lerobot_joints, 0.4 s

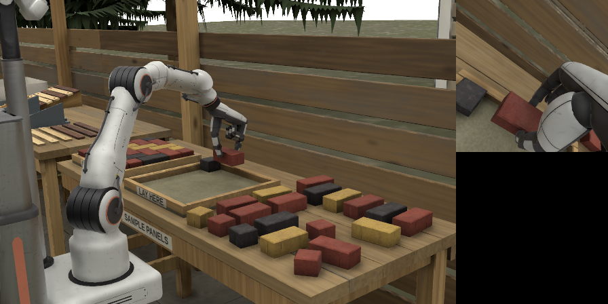R joints -30 29 74 -40 55 28, 723 330 115, -1 -2 -100, 100 0 -1, 32, tips 22 29 177, 23 102 178, 9 64 89, -14 61 80, -31 59 72. Torso joints 352. Base. Camera -466 -1337 630, 56 79 -25, 81 -59 -3
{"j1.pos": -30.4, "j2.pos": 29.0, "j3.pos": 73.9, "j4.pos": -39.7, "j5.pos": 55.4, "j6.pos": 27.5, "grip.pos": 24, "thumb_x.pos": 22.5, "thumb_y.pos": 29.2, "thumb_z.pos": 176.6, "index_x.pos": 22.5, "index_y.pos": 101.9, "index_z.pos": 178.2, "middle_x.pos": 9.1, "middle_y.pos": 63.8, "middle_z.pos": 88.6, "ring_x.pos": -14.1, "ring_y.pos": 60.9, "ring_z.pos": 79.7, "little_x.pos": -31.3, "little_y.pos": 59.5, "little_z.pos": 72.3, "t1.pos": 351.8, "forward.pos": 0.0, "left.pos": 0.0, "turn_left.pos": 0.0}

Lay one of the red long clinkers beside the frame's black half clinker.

{"j1.pos": -32.6, "j2.pos": 31.9, "j3.pos": 69.4, "j4.pos": -40.4, "j5.pos": 57.3, "j6.pos": 28.0, "grip.pos": 13, "thumb_x.pos": 26.2, "thumb_y.pos": 68.3, "thumb_z.pos": 165.5, "index_x.pos": 26.6, "index_y.pos": 65.9, "index_z.pos": 167.1, "middle_x.pos": 9.1, "middle_y.pos": 63.9, "middle_z.pos": 88.5, "ring_x.pos": -14.4, "ring_y.pos": 60.6, "ring_z.pos": 79.0, "little_x.pos": -30.7, "little_y.pos": 59.4, "little_z.pos": 72.4, "t1.pos": 352.0, "forward.pos": -0.2, "left.pos": -0.2, "turn_left.pos": 0.0}
